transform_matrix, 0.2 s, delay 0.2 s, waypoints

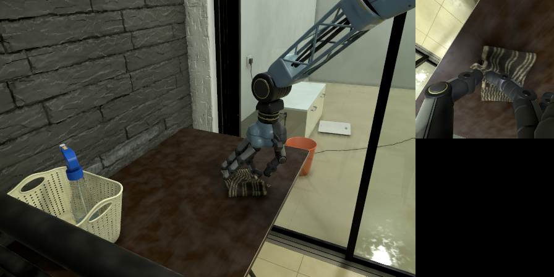R 896 -209 793, 6 -1 -100, 80 60 4, 3, tips 0 -15 175, 30 123 158, 0 11 177, -30 119 162. Camera 632 565 1299, 46 -78 -43, -87 -49 -5
matrix: -0.594 0.802 0.058 0.896 0.803 0.596 -0.009 -0.209 -0.041 0.041 -0.998 0.793; gripper: 0.003; thumb: 0.000 -0.015 0.175; index: 0.030 0.123 0.158; middle: 0.000 0.011 0.177; ring: -0.030 0.119 0.162

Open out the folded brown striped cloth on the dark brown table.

matrix: -0.340 0.939 0.055 0.896 0.939 0.342 -0.022 -0.218 -0.040 0.044 -0.998 0.792; gripper: 0.009; thumb: 0.000 -0.017 0.176; index: 0.030 0.125 0.156; middle: 0.000 0.015 0.178; ring: -0.030 0.125 0.157
